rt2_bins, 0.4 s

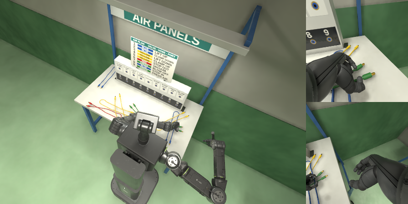R 397 -374 1053, 9 62 -78, 64 -64 -43, 24, tips 13 21 105, 18 57 105, 3 58 105, -10 58 102, -23 60 92. L 498 -146 833, 12 -54 -83, -98 -20 -1, 14, tips 15 -21 91, 15 -58 92, 5 -36 62, -8 -34 55, -18 -33 50. Base. Camera -294 -162 2212, 54 22 -81, 50 -86 10

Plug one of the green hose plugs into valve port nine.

0 128 128 128 128 128 128 179 128 128 128 128 128 128 128 128 128 128 128 128 128 128 128 130 115 110 129 115 123 211 128 128 128 128 128 128 128 128 128 128 128 128 128 128 128 128 128 128
